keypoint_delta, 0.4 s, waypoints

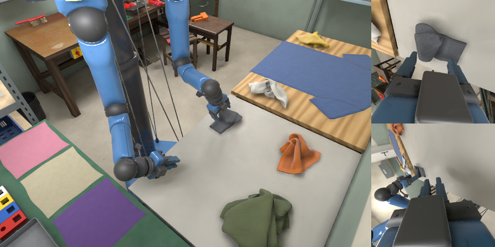R -69 786 547, 66 55 50, -44 83 -34, 17. L 152 816 854, 31 90 30, -64 43 -63, 80. Base. Camera 1047, -2 72 69, 100 3 0

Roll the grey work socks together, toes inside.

R500500500 L560488557418479419432566433 B500500500
